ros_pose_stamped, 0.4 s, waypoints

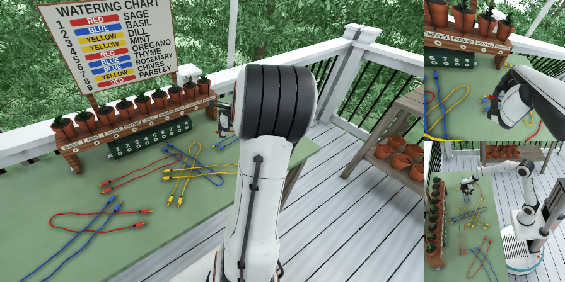R 572 -298 102, 3 24 -97, 85 -52 -10, 0, tips 24 52 154, 26 79 156, 9 64 89, -14 61 79, -31 60 72. Base. Head -33 44. Camera 10 111 721, 61 -39 -69, -54 -84 0
pose: {position: {x: 0.5724, y: -0.2975, z: 0.1023}, orientation: {x: -0.869, y: -0.479, z: -0.073, w: 0.097}}
gripper: {position: 0.0000}
thumb: {thumb_x: 0.0242, thumb_y: 0.0521, thumb_z: 0.1537}
index: {index_x: 0.0260, index_y: 0.0791, index_z: 0.1560}
middle: {middle_x: 0.0091, middle_y: 0.0639, middle_z: 0.0887}
ring: {ring_x: -0.0142, ring_y: 0.0607, ring_z: 0.0794}
little: {little_x: -0.0314, little_y: 0.0596, little_z: 0.0720}
base: {forward: 0.0000, left: 0.0000, turn_left: 0.000}
head: {pan: -0.571, tilt: 0.766}

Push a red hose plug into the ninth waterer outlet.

pose: {position: {x: 0.6027, y: -0.2758, z: 0.1023}, orientation: {x: -0.916, y: -0.385, z: -0.090, w: 0.073}}
thumb: {thumb_x: 0.0272, thumb_y: 0.0692, thumb_z: 0.1456}
index: {index_x: 0.0290, index_y: 0.0634, index_z: 0.1477}
middle: {middle_x: 0.0091, middle_y: 0.0640, middle_z: 0.0887}
ring: {ring_x: -0.0144, ring_y: 0.0610, ring_z: 0.0791}
little: {little_x: -0.0305, little_y: 0.0587, little_z: 0.0728}
